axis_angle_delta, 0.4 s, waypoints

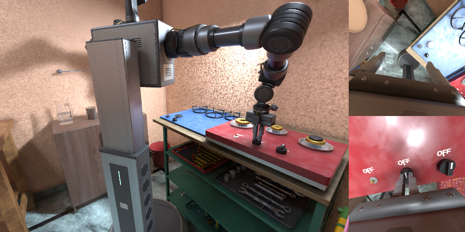R 94 -594 108, 0 0 -100, -52 -86 0, 11. L 584 187 392, 0 0 -100, 0 -100 0, 110. Base. Camera -677 -492 436, 89 36 -30, 37 -93 -2

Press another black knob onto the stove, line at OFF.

right position: 0.0 0.0 0.0; rotation: 1.00 0.07 -0.01 0.1; gripper: 2.9
left position: 0.0 0.0 0.0
base: 0.0 0.0 0.0
